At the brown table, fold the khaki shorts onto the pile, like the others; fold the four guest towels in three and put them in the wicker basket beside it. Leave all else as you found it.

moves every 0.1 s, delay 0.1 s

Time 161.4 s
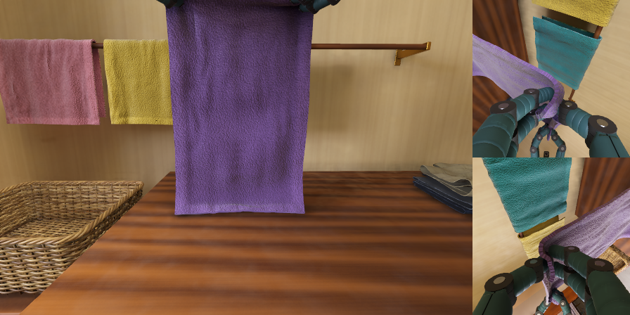C512 R526457347440544567500584446000t500493646i512505647m488504647e622446266 L478457347559544567500416554000t500506646i512495647m488495648e381458277 E500512

R500511516499501499500 L500511516
R500512515498501499500 L499512515498499501500
R500514515 L499513515
R500515516498501500500 L500514516498499500500
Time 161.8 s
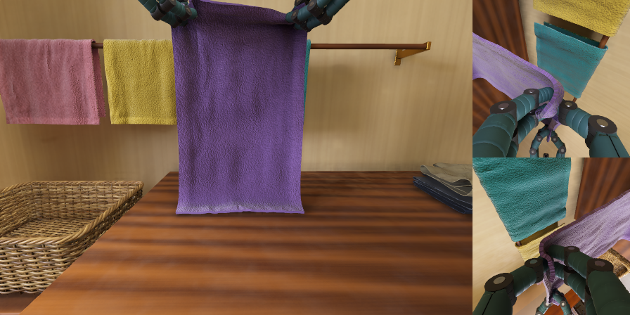C512 R526461354441546567500582443000t500493646i512505647m488504647e619448270 L478461354559546567500418557000t500506646i512495647m488495648e383460280 E500512

R501516517497501500500 L500517517497500500500
R500517517497501499500e493502509 L500517518497500500500
R500518518 L500517518498499501500
R500517518498500499500 L499517517498499501500
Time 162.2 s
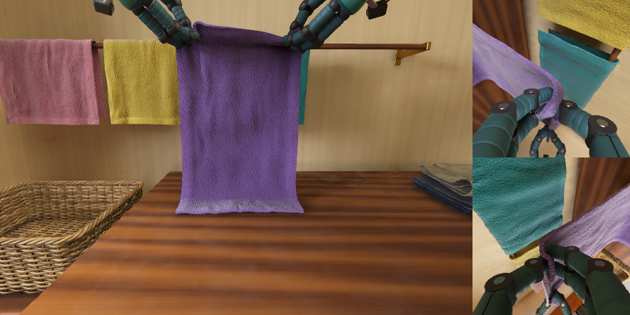C512 R526469361442549565500580440000t500493646i512505647m488504647e617451275 L478469361558549565500420560000t500506646i512495647m488495648e386464283 E500512

R501520517497501500500 L500519517497499500500
R501518517497501500500 L500518518498499500500
R500517517 L500517517498499500500
R500516516498501499500 L499516516498500500500
